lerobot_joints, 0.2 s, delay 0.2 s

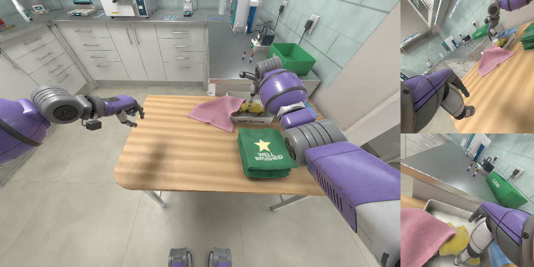R joints 83 14 -23 49 8 -69 33, 723 -264 888, 0 0 -100, 91 -40 0, 58, tips 15 -3 124, 15 97 125, 6 43 74, -10 40 66. L joints 70 72 -53 115 65 -41 13, 516 236 942, 17 -11 -98, -85 49 -21, 13, tips 15 -27 124, 16 -67 126, 6 -43 74, -10 -40 66. Torso joints 433. Base. Head 0 52. Camera 161 0 1309, 62 0 -78, 0 -100 0
{"right_j1.pos": 82.6, "right_j2.pos": 14.3, "right_j3.pos": -23.0, "right_j4.pos": 49.0, "right_j5.pos": 8.0, "right_j6.pos": -69.3, "right_j7.pos": 32.8, "right_grip.pos": 60, "right_thumb_x.pos": 14.6, "right_thumb_y.pos": -3.2, "right_thumb_z.pos": 124.3, "right_index_x.pos": 14.5, "right_index_y.pos": 96.7, "right_index_z.pos": 125.5, "right_middle_x.pos": 6.1, "right_middle_y.pos": 43.0, "right_middle_z.pos": 74.0, "right_ring_x.pos": -9.8, "right_ring_y.pos": 40.0, "right_ring_z.pos": 66.1, "left_j1.pos": 69.8, "left_j2.pos": 71.7, "left_j3.pos": -52.6, "left_j4.pos": 115.2, "left_j5.pos": 65.3, "left_j6.pos": -41.2, "left_j7.pos": 13.5, "left_grip.pos": 14, "left_thumb_x.pos": 15.0, "left_thumb_y.pos": -27.0, "left_thumb_z.pos": 124.1, "left_index_x.pos": 15.5, "left_index_y.pos": -66.7, "left_index_z.pos": 125.7, "left_middle_x.pos": 5.7, "left_middle_y.pos": -43.5, "left_middle_z.pos": 74.2, "left_ring_x.pos": -9.9, "left_ring_y.pos": -40.4, "left_ring_z.pos": 65.8, "t1.pos": 432.8, "forward.pos": 0.0, "left.pos": 0.0, "turn_left.pos": 0.0, "pan.pos": -0.1, "tilt.pos": 51.7}

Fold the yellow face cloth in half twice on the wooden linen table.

{"right_j1.pos": 82.8, "right_j2.pos": 14.5, "right_j3.pos": -22.8, "right_j4.pos": 50.6, "right_j5.pos": 8.1, "right_j6.pos": -71.2, "right_j7.pos": 32.6, "right_grip.pos": 60, "right_thumb_x.pos": 14.7, "right_thumb_y.pos": -3.1, "right_thumb_z.pos": 124.4, "right_index_x.pos": 14.6, "right_index_y.pos": 96.6, "right_index_z.pos": 125.5, "right_middle_x.pos": 6.1, "right_middle_y.pos": 43.0, "right_middle_z.pos": 74.1, "right_ring_x.pos": -9.9, "right_ring_y.pos": 39.9, "right_ring_z.pos": 66.1, "left_j1.pos": 69.8, "left_j2.pos": 71.7, "left_j3.pos": -52.6, "left_j4.pos": 115.2, "left_j5.pos": 65.3, "left_j6.pos": -41.2, "left_j7.pos": 13.5, "left_grip.pos": 14, "left_thumb_x.pos": 14.9, "left_thumb_y.pos": -26.9, "left_thumb_z.pos": 124.1, "left_index_x.pos": 15.4, "left_index_y.pos": -66.3, "left_index_z.pos": 125.6, "left_middle_x.pos": 5.6, "left_middle_y.pos": -43.6, "left_middle_z.pos": 74.5, "left_ring_x.pos": -9.9, "left_ring_y.pos": -40.4, "left_ring_z.pos": 65.8, "t1.pos": 432.7, "forward.pos": -0.1, "left.pos": 0.0, "turn_left.pos": 0.0, "pan.pos": -0.1, "tilt.pos": 51.7}
